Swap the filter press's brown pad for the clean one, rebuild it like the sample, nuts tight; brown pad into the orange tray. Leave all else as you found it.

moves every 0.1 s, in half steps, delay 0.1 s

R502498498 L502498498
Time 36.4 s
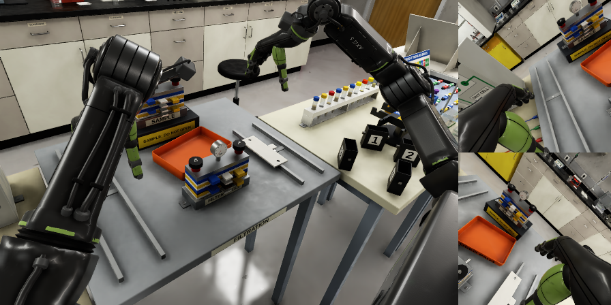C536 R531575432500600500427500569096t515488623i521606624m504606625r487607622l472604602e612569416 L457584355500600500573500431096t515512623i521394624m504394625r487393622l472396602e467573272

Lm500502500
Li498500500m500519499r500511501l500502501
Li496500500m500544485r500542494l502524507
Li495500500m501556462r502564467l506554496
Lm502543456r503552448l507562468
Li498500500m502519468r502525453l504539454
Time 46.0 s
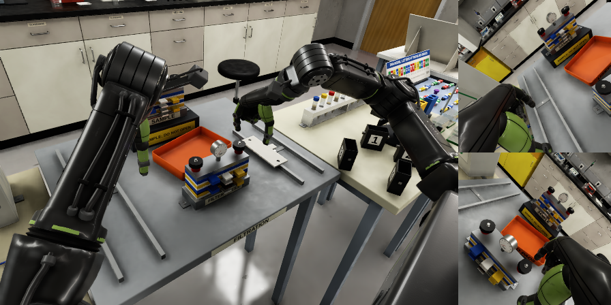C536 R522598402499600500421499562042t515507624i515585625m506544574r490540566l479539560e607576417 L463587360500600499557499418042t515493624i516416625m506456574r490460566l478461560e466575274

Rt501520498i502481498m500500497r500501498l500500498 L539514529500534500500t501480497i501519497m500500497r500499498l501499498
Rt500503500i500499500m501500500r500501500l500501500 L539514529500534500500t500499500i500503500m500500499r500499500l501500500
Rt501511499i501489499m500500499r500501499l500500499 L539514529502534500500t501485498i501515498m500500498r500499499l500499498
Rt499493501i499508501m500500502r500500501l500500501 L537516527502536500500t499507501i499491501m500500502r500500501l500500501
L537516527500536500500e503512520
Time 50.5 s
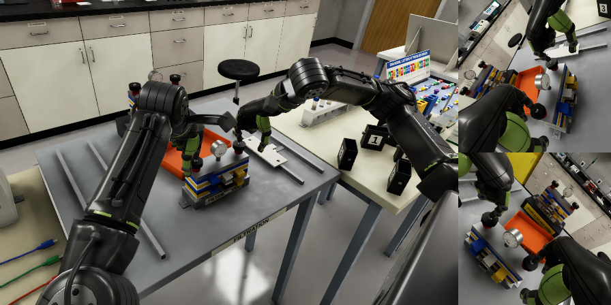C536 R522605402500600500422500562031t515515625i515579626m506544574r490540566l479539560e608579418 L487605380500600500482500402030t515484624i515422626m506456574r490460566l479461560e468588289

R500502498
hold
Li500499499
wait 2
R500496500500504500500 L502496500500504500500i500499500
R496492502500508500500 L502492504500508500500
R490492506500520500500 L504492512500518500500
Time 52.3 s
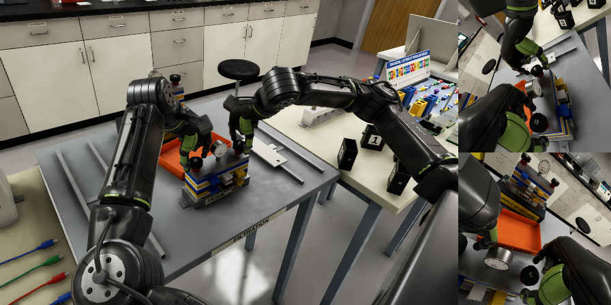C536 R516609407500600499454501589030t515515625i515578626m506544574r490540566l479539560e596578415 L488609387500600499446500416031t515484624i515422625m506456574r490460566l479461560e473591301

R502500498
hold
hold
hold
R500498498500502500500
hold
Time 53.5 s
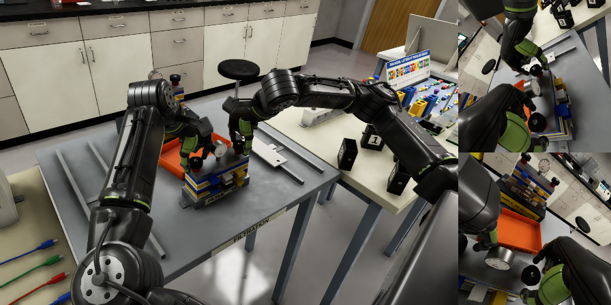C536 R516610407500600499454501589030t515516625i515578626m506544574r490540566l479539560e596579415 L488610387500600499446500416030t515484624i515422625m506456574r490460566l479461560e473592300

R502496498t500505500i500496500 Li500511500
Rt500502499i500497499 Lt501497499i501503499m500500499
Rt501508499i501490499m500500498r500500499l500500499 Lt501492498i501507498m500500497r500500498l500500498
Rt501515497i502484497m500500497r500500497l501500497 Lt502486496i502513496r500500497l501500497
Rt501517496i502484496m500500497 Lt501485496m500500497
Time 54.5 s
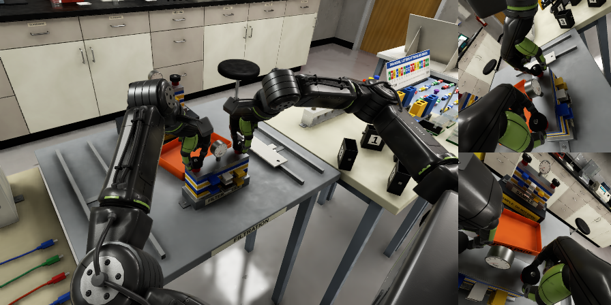C536 R516610407500600500453500588016t515524624i516566625m506544568r490540561l479539555e596579415 L488610387499600500446500416015t515474624i516433625m506456568r490460561l479460555e473592300

hold
Rm500500497r500501497l500501498 Lm500500497r500499498l500499498
hold
hold
R502498500500488500500m500501498r499501499l500501499 L502496498500488500500m500499498r499499499l500499499
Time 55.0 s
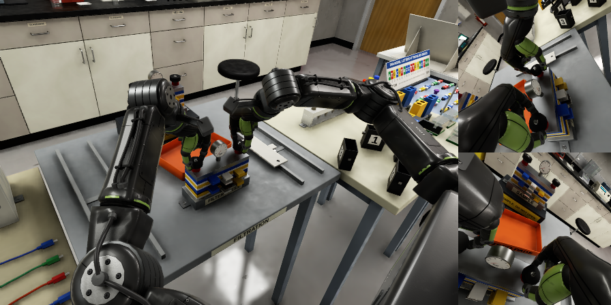C536 R516610407500600500453500588016t515524624i516566625m507544564r490541557l479540552e596579415 L488610387499600500447500415015t515475624i516433625m506456564r490459557l478459552e473592300

R502498500500470500500e524502507 L502496498500470500500
R502498498500442500500 L504496498500442500500
R502498498500416500500r500502499l500501499 L502496498500416500500t504484496r500499499
R502498500500406500500 L502498500500406500500e493466478
R502498500500408502500 L502498500502408500500
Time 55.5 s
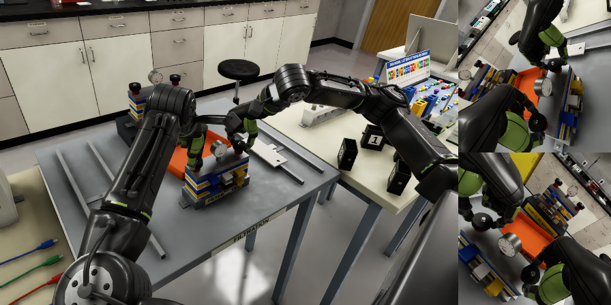C536 R516610407501600500416501554016t516525624i516567625m507545563r490542556l478542551e605581418 L488610387500600499494499400015t512474624i516433625m506455562r490458556l478458551e471590295

R502498500500432502500 L502496498502430500500t506484496r500499499
R502498500500460500500 L502496500500458500500
R502500500500482500500 L502498500500482500500
hold
hold
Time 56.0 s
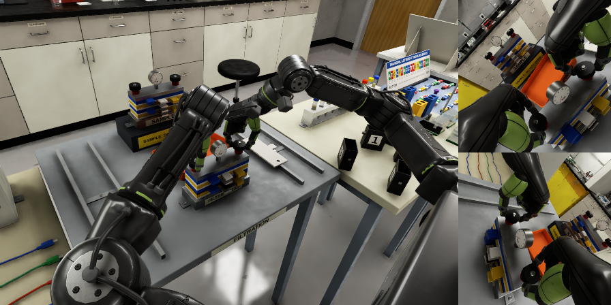C536 R516610407499600500401499513016t517525624i516567625m507545563r490543556l478542551e610587419 L488610387499600501538501407015t513474624i516433625m506455562r490457556l478458551e471584296

R502498498t499512497i501488496 Lt504488497i500510497
R504498496500504498500t500504499i501496499 L504496496498504498500t501496499i500503499
R516498493500506500500t500499500i500501500 L509496484t500501500i500499500
R530496489500504500500t501496500i501503500 L509496470500504500500t500504500i501498500
R529496479500504500500t500493501i500502500e522494501 L499496466500508502500t500507501i501498500
R521498467500504498500t500490500i501502499m500499505r500498504l500498504e510490500 L485498466500510500500t501510500i501498499m500501505r500502504l501502502
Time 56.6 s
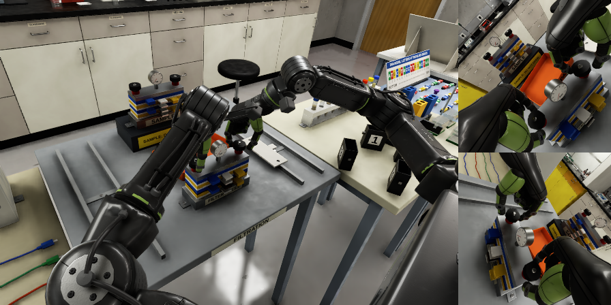C536 R519609406499600500401499516024t517523624i515580626m507545563r490543556l478542551e613586420 L489609384500600501535501406023t513476624i516421626m506455562r490457556l478458551e470584292

R521498463500504498500t499493500i501496499m500498507r500499503l500499503 L481498463498510500500i500502499m500501506r500501504l501503503
R527498469500504498500i501492499m500498508r500498507l501498506 L487498458498510500500t501505500i499506499m500499507r500502507l500501504
R532498487500506500500i500489499m500500506r500500504l501499503 L503498462500510500500i499509499m500500506r500500504l500501503
R534498503500506500500i500489499m500501505r500500504l500500502 L517498469500510500500i500511500m500500505
R533498517500506500500t499500500i499490500r500500502l500500502 L527498481498512500500i502510500m500501504r500500502l500500502
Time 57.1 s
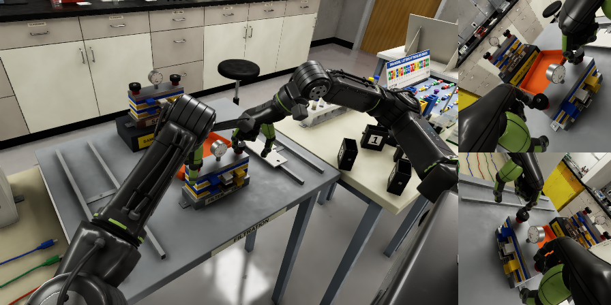C536 R524609400500600500402500520032t516515624i516583625m507543571r490541562l479539556e617585420 L486609376499600501527501404034t515485624i514416625m506455570r490459562l478460555e467586285

R525498529500506500500r500500502 L534500493498512500500r500500502
R511500536500506500500r500500502 L530500507498512500500i501501500l501500502
R497498532i500503500r500500502l500500502 L524500513500512500500i500497500m500500501r500500502l501500502
R485498525500504498500i500506500r500499501 L517498519500510500500
R478498515500506500500r500499501 L507498524500510500500i499496501r500501501l500500502
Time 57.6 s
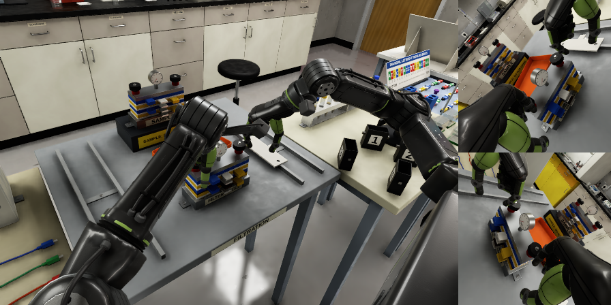C536 R529610407499600500403499524028t515515624i515573625m507544574r490541565l478539558e622587420 L494609376499600500516500401029t515485624i515425625m506456574r490459565l479461558e467587286

R472498505500506500500i500506501 L495498526500510498500r500501501
R466498493500504500500i500506501 L485498525500510498500i500499500
R469498479502504500500i500504501 L471498517502510500500
R475496469 L464498507502508502500
R485496460500500500500 L462498495i498498500
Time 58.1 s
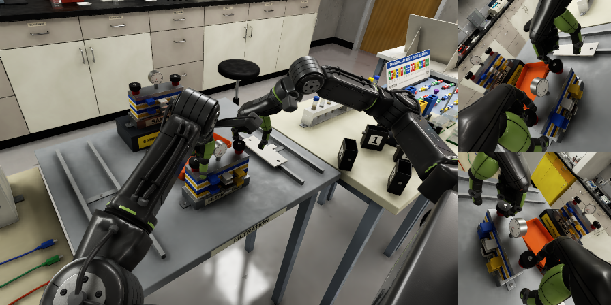C536 R522609409500600500404500529031t515515624i514579626m507544574r490540566l478540559e615586420 L492609383500600500506500400030t515485624i516423625m506456574r490460566l479461560e469588291

R497498458500500500500i502498500 L463498483500500500500
R511496464i502495500 L473498475
R521496471i502493499e512492500 L483496471i499506500
R530496485i501491499 L499496468i500508500
R532496499i500490499 L513498470i501509500
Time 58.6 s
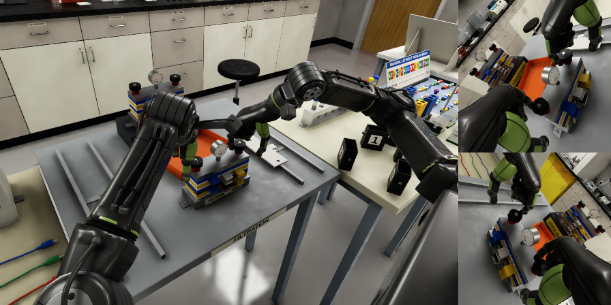C536 R521609400500600500404500529034t515515624i516585626m507544574r490540566l478540559e614584419 L484609379500600500504500400033t515485624i513416625m506456574r490460566l479461560e467589286

R531496515i499490499 L527498477i502509500
R527498527i499491499 L538498487i502508500e500492498
R521500539i498494500 L542498501i502504500
R509502546 L538500513i502499500
R493504538i497506501 L527502523i501496500
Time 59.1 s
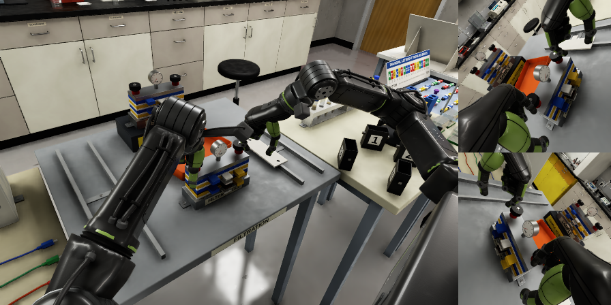C536 R527609403500600500404499528026t515515624i518569624m507544574r490540566l478540559e619585420 L489608374500600501505501400027t515485624i515429625m506456574r490460566l479461560e467588284

R481502525i496509501 L513500524i500495500
R472500509i496511501 L499500522i499495500
R470500493i497511501 L487498518
R475498481i499507500 L476496515i499495501
R481496471i500505500 L468498507i498495501
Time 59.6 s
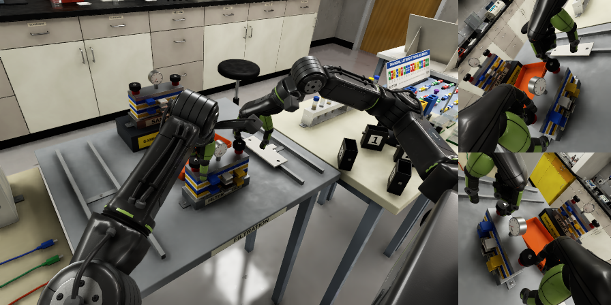C536 R522609409500600500405500530030t515515624i513578625m507544574r490540566l478540559e616586420 L493609382500600500504500400029t515485624i516425625m506456574r490460566l479461560e469588291

R487496464 L464498495
R497496460i501499500 L463498485
R511496464i502495500 L471498477
R521496471i502493500 L485498470i499506499
R528496485i502491500 L501496468i500507499
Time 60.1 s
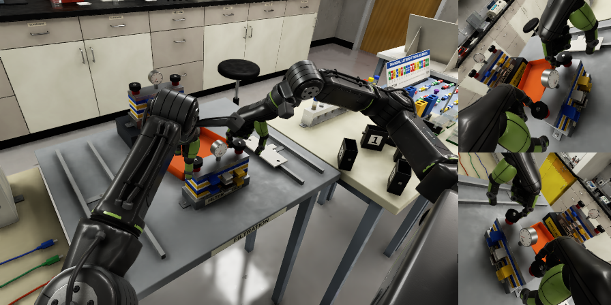C536 R520609402500600500405500530035t515515624i513587625m507544574r490540566l478540559e612585419 L485609381500600500504500400034t515484624i514416626m506456574r490460566l479461560e468588289

R532496499i501489500 L513496470i501508499
R533496515i501488500 L525496477i502509500
R529498529i499488499 L538496487
R521498541i498490499 L544498501i502504500
R512500548e516498499 L540500515i502500500e507490518
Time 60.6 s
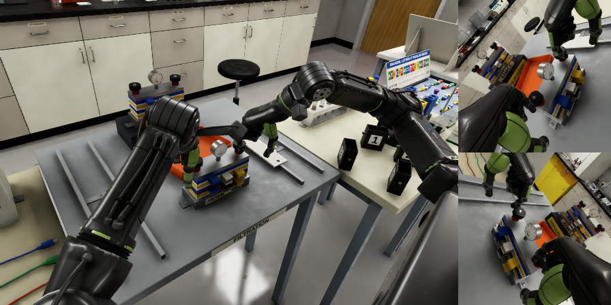C536 R525609400500600500404500527029t515515624i519574625m507544574r490540566l478540559e617586420 L487608374500600501506501400029t515485624i514426625m506456574r490460566l479461560e466589284

R493504540i497505501 L529502523i501497500
R481502527i496509501 L513502524i500495501
R474500507i497509501 L499500524i500494501
R472498493i498509501 L489496520
R475496481i499506500 L478496513i499496500
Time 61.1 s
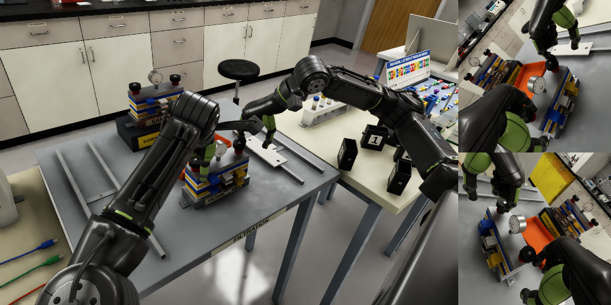C536 R524609410500600500404500530028t515516624i514574625m507544574r490540566l478540559e617586420 L493609381500600500504500400029t515485624i516425625m506456574r490460566l479461560e469587290

R481496471i500505500 L470496507i498496500
R489496462 L464496495
R497496460i501498500 L463498485
R509496464i502495500 L473498475i498503500
R521496471i503493500 L485496470i499506500
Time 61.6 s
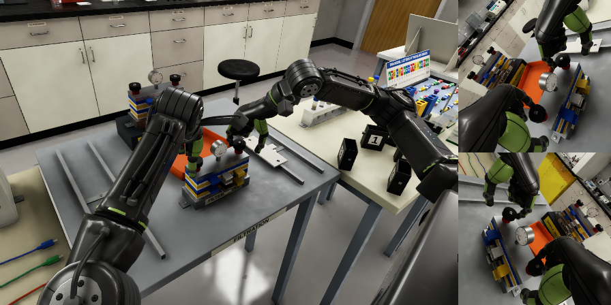C536 R519609403500600500405500530034t515515624i513586625m507544574r490540566l478540559e612584419 L485609382500600500504500400033t515484624i515416625m506456574r490460566l479461560e468588288

R530496487i503491500 L501496468
R532496499i502490500 L513498470i501508500
R533498515i500489500 L527498479i502509500
R529498527i499490499 L538498487i502509499
R521498539i497493499 L544498501i502505499
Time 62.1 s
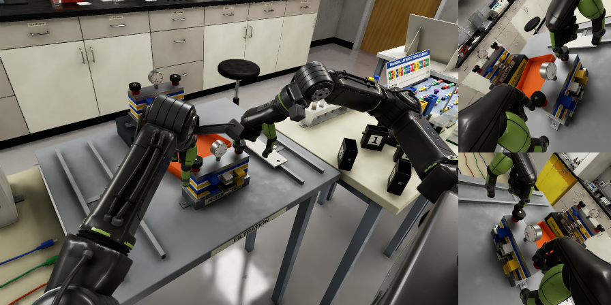C536 R524609400500600500404500528031t515515624i519580626m507544574r490540566l478540559e616585420 L485608375500600500506500400031t515485624i513422625m506456574r490460566l479461560e466589284

R509500546 L538500515i502500500
R493502540i497506501 L527502523i501497501
R481502527i497509501 L513502524i500494501
R472502509i497511501 L499500522i499495500
R472500495i498511501e476490499 L487498520i499496500e506492514
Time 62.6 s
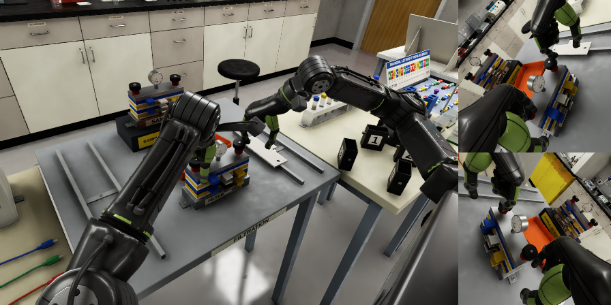C536 R526609409500600500404500529026t515515624i515569624m507544574r490540566l478540559e618586420 L494608379500600500504500400029t515485624i516426625m506456574r490460566l479461560e468588289

R475496481i499508501 L476496513i499496500
R481494473i500505500 L472496507
R487496476i501502500 L478498501
Ri502499500
Ri502497500
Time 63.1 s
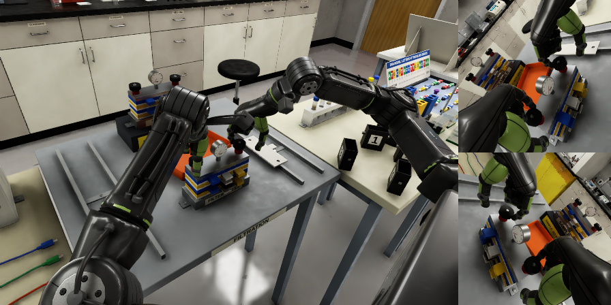C536 R520609406500600500405500530033t515515624i513584625m507544574r490540566l478540559e612584419 L489609383500600500504500400032t515485624i516418625m506456574r490460566l479461560e469587291

Ri502495500 Li498504500
Ri501494500 Li498505500
Ri501493500 Li499506500
Ri501492500 L496498494i500507500
R501498484i501491500 L486496490i500507500
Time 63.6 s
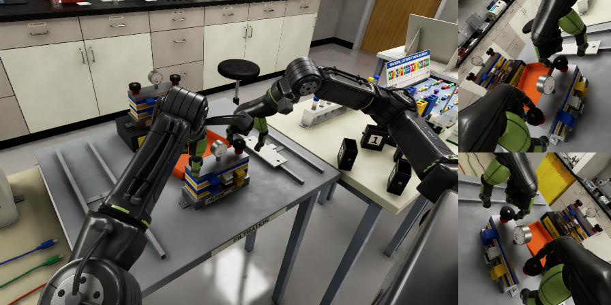C536 R519609406500600500404500530033t515515624i515584625m507544574r490540566l478540559e612584419 L489608383500600500504500400033t515485624i514418625m506456574r490460566l479461560e469587291

R503498470i501490500 L475496485i500508500
R511496466i501489499 L475498475
R519496471i502487499 L483498469i501509500
R528496485i501486499 L499498466i502509499
R532498501 L513496470i502509499
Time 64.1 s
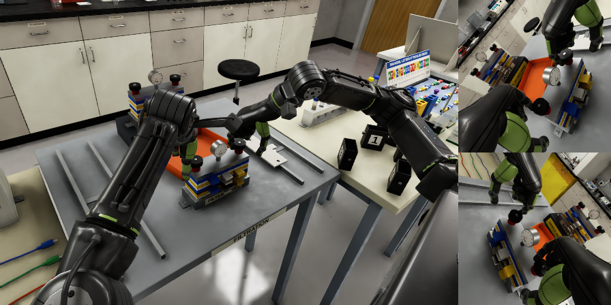C536 R521609400500600500404500529031t515515624i516579625m507544574r490540566l478540559e614584419 L483608379500600500505500400031t515485624i513421626m506456574r490460566l479461560e467588286

R531498515 L527496479
R527498527 L536498487i502504500
R517500535i498502500 L540500499
R505502538i498505500 L536502511i501496501
R493502534i498509501 L527502519i500494501
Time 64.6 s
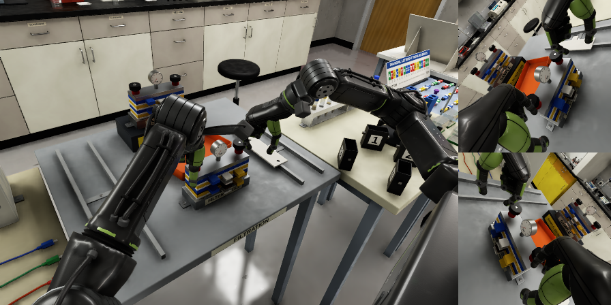C536 R527608404500600500404500529025t515515624i516567624m507544574r490540566l478540559e619586420 L491608375500600500505500400027t515485624i516430625m506456574r490460566l479461560e467588286

R483502527i498511501 L515500522i500492501
R474500511i498513501 L501498524i500493500
R470500497i499513501 L489498522i500494500
R471498483i499510501 L478498515i499495500
R477498473i500507501 L470496507i499497500
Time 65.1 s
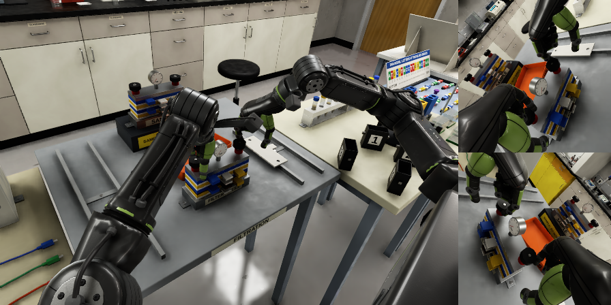C536 R523609409500600500405500530030t515516624i514577625m507544574r490540566l478540559e616586420 L493608382500600500504500400030t515485624i516422625m506456574r490460566l479461560e469588291

R487496464i501503500 L466496497i498498500
R497496462i502499500e492490498 L468498487i498501500
R507496466i502496500 L475498477i498503500
R517496473i502494500 L485498470i499506500
R526498485i502492500 L499498468i500507500
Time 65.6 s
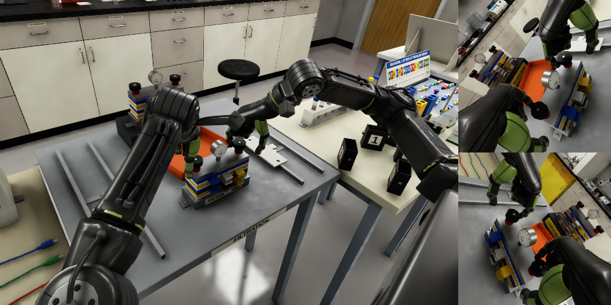C536 R520609401500600500404500529034t515515624i515586625m507544574r490540566l478540559e612584419 L484608381500600500504500400034t515485624i514415625m506456574r490460566l479461560e467588288

R530498499i500492500 L511498470i501509500e493496478
R529498515i499494500 L525498475i502510500
R525498527i499495500 L538498485i503510500
R517500537 L544498499i502506499
R507502544i498504500 L540500513i502500500
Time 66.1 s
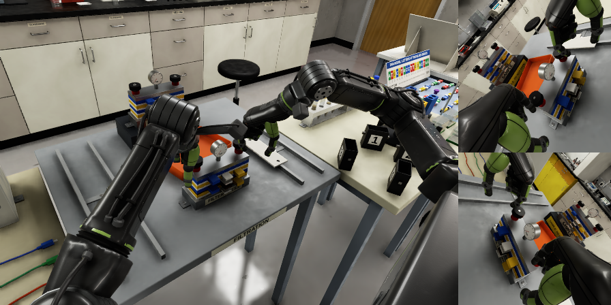C536 R526608401500600501404500528028t515515624i518573625m507544574r490540566l478540559e618585420 L487608374500600501506501400028t515485624i514426625m506456574r490460566l479461560e466588284

R491502540i497508500 L529502521i501496500
R479502527i497510500 L515502524i500495501
R472500509i498510500 L501500524i499493501
R472498495i499507500 L491496520i499495501
R475496483 L478496513i499494500
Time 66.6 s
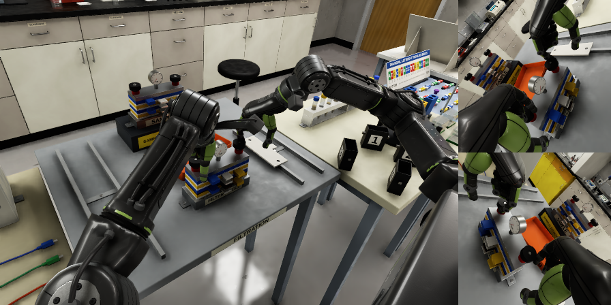C536 R523609409500600500404500530031t515516624i514580625m507544574r490540566l478540559e615586420 L493608381500600500504500400028t515485624i516426625m506456574r490460566l479461560e469587291

R479496475 L468496507
R487498466500508500500i501498500 L462498499502504500500i498497500
R495498462500516500500i501496501e484486497 L466498489500510500500
R505496464500520500500i501494501e490482496 L473496479500514500500i499504500
R515496471500520500500i501493501 L483496475500514500500i500505500
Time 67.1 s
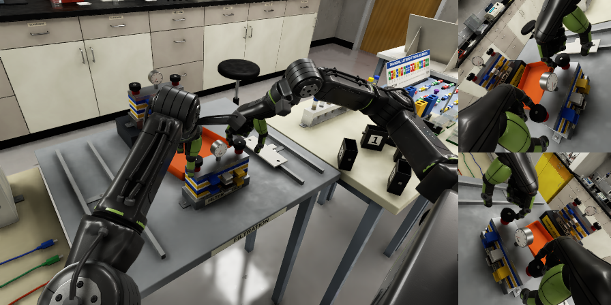C536 R519609403500600500406500535034t515515624i514585625m507544574r490540566l478540559e611584419 L485608382500600500500500400033t515485624i514416626m506456574r490460566l479461560e468588290

R519498481500520500500i501492500 L495498474500514502500i501506500
R524498493500520500500i500493499 L505498476500516502500i501505500
R526498505500520500500i500496499 L517498479500516500500i502505500
R525498515500522500500 L527498483500516498500i502504500
R521498523500522500500i498503500 L534500493500516500500i502500500
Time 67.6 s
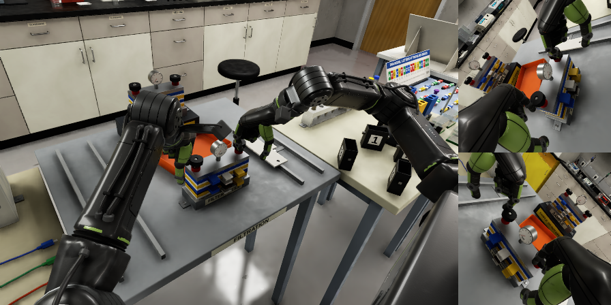C536 R523608398500600500414500551028t515515624i517573625m507544574r490540566l478540559e611581419 L483608376499600500487500401029t515485624i514425625m506456574r490460566l479461560e467590285

R513500530500522500500i498506501 L532502505498516500500i501497500
R499502530500522498500i498508501 L525500515498516500500i501495500
R489502524500522498500i498510501 L515500520500514500500i500494500
R478500513500520500500i499509500 L505500522500514500500i499494500
R472498505500520500500i500506500 L495498522500514500500
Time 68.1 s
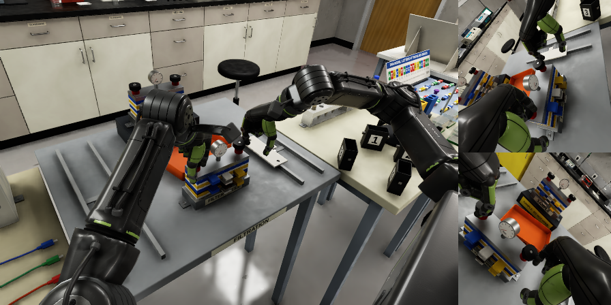C536 R526608405500600500427500568029t515516624i514576625m507544574r490540566l478540559e611580419 L491608378500600500473500404030t515485624i516424625m506456574r490460566l479461560e468591288

R470498493500520500500i501503500 L485496521500514500500i499497500
R470496487500518500500i501500500 L479496521502512500500i499500501e509492520
R472498499502512500500i501497500 L487498522502508500500
R476498515i501495500 L505498526i499503500
R489498516500500500500 L511498518i500503500
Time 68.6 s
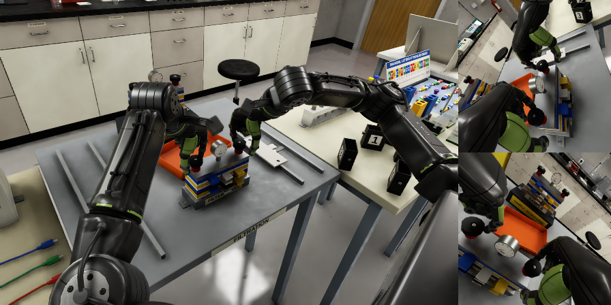C536 R517608405500600500439500579032t515515624i514582625m507544574r490540566l478540559e600578417 L487608384500600500462500408032t515485624i515419626m506456574r490460566l479461560e470590295

hold
L502498498
hold
L500498498
hold
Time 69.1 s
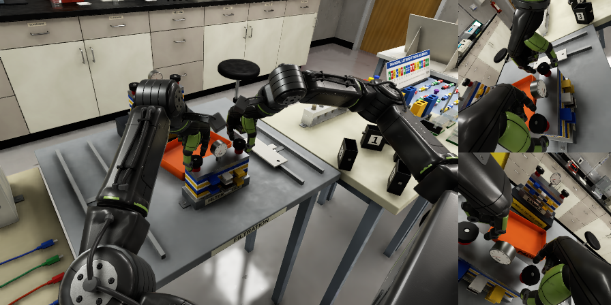C536 R516608407500600500439500579031t515515624i515578625m507544574r490540566l478540559e600579416 L488608387500600501461500408031t515485624i515422626m506456574r490460566l479461560e471589297

Rt500510500i500489500 Lt500490500i500512500
R500500498t500511500i500488500 L500500498498498500500t500488500i500513500
Rt500511500i500489500 L500502498t500489500i500508499
Rt500503499i500496499l501500500 L500500500500498500500t501500500i500504499
Rt501506498i501493498m500500497r500500497l501500498 Lt501497499i501507498m500500498r500500498l500500499
R502498498500498500500t501507498i501492498 L502498498500498500500t501494498i501511498m500500497r500500497l501500497
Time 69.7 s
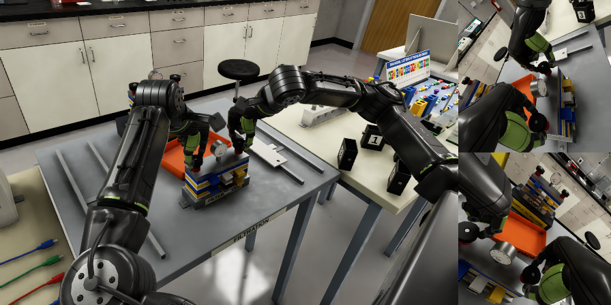C536 R516608407500600500439500579017t515524625i515568626m507544574r490540566l478540559e600579416 L488608387500600500463500407017t515476625i515431625m506456574r490460566l479461560e472589297

R502498498500488500500t501508498m500500497r500500497l501500497e510498502 L502498498500490500500t500492498i501509498m500500497
R502498498500472500500m500500497r500500497 L502498498500472500500m500500497r500500497l501499497
R500496498500452500500m500500497r500500497l501500498 L502496496500452500500m500500497r500500497l501500497
R500496500500432500500t500507499i501492498m500500497r500500497l500500498 L500496498500432500500m500500497
R502496500500434500500m500500497r500500497l500500498 L502496498500432500500m500500497r500500497l500500498
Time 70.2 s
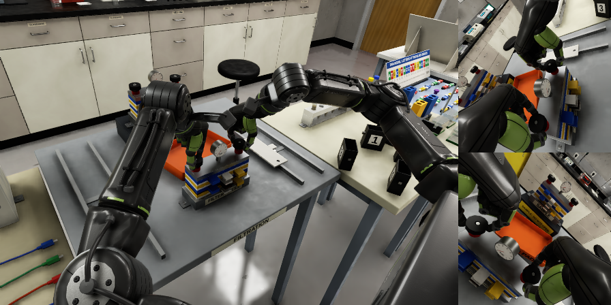C536 R516608407500600500424500564015t515525624i515567625m507544569r490540562l479540556e604580418 L488608387500600499483499402016t515476624i515434625m507456570r490460562l479460556e471588295

R502496498500454502500 L502496498502452500500
R500496498500470502500m500500497r500501497l500501498 L500496498502470500500m500500497r500499497l500500498
R500496498500476500500 L500496498500478500500
R502494498500476500500m500500497l500501498 L502494498500478500500m500500497l500499498
R502492498500476500500e504500500 L502492498500474500500m500500497r499499498e506478508
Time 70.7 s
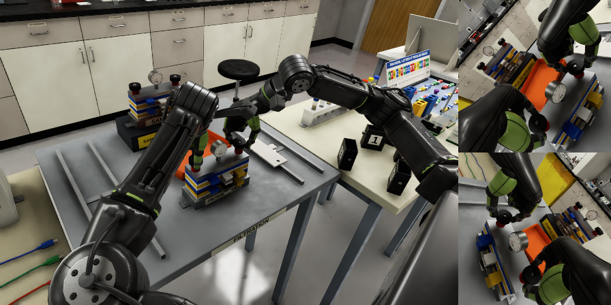C536 R515608407500600500404500527016t515525624i515567625m507544565r491541558l479540553e609585419 L488608387500600500525500403016t514476624i515434625m507456566r491460558l479461553e471585295

R502492498500480500500m500501498r499501499l500501498e502496500 L502492498500478500500e506482506
R502494498
R500496498500498500500 L502496498500498500500t502492499m500499499r500498499l500499499
Rr500502499
hold
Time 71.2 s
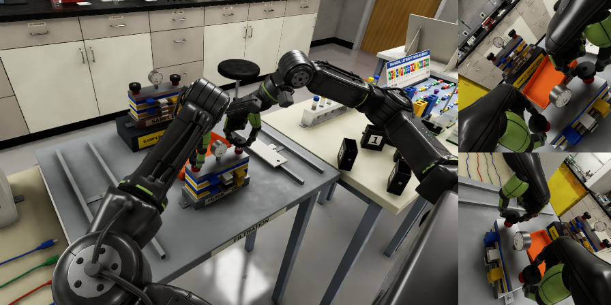C536 R516607407500600500401500513016t515525624i515567625m507545563r490542557l478542551e609585419 L488607387500600500539500408016t514476624i515434625m507456563r490458556l478459551e472582296

R502498498
R502496498
R502490498 L500490496
R502480498 L500480496
R514472498500502500500 L498472486
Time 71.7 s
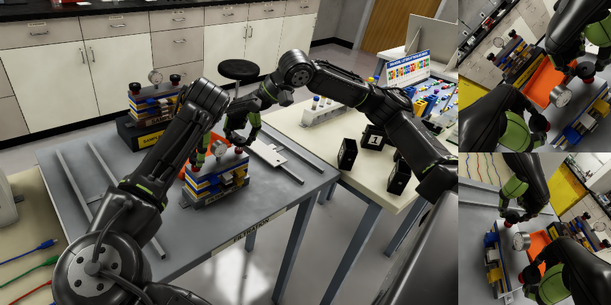C536 R516606407500600500401500513016t515525624i515567625m507545563r490543556l478542551e609584419 L488606387500600500539500408017t515476624i515434625m507455562r490457556l478458551e472581296

R530472495500508500500 L493472470500502500500
R558486492500516500500 L482486445500506500500
R582502491502524500500 L473502423500508500500
R586518491500526500500 L471518417500508500500
R578530489500524498500 L476530425500508500500
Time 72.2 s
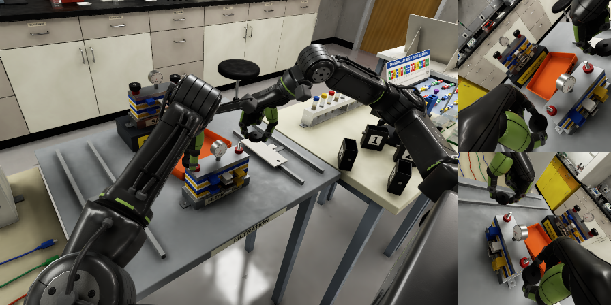C536 R530603406499600500404499527016t515525624i515567625m507545563r490543556l478542551e624584419 L484603374500600500535500406017t516476624i515434625m507455562r490457556l478458551e466583282

R558548494500516498500 L480550447498506500500t499492498
R536566497500510500500 L487568466498504500500e489536454
R518584497 L493584484e493538470
R506592498 L500590494e495542480
R500588498500500498500e508522498 L502586498e498542486
